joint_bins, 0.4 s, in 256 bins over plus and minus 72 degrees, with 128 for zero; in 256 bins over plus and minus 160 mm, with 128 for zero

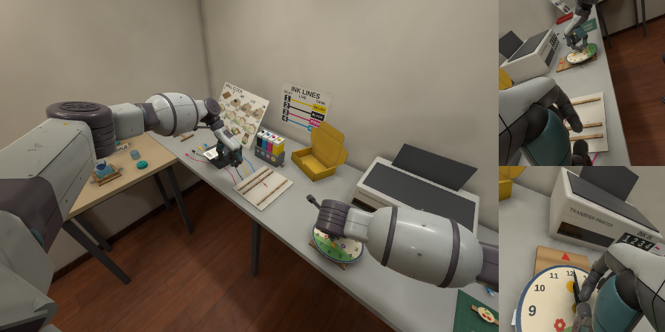R joints 83 36 -100 111 33 -98 129, 623 -121 51, 5 1 -100, 68 -73 3, 0, tips 24 45 133, 28 69 135, 9 56 79. L joints 94 48 -97 59 131 -77 -88, 742 379 132, -13 0 -99, 2 100 0, 4, tips 24 -40 133, 26 -76 136, 9 -54 93. Torso joints 533. Base. Camera 149 33 718, 69 29 -66, 39 -92 0

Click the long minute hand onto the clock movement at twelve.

129 129 129 129 129 127 127 0 128 128 128 128 128 128 128 128 128 128 128 128 129 128 128 128 9 128 128 128 128 128 128 128 128 128 128 128 128 128
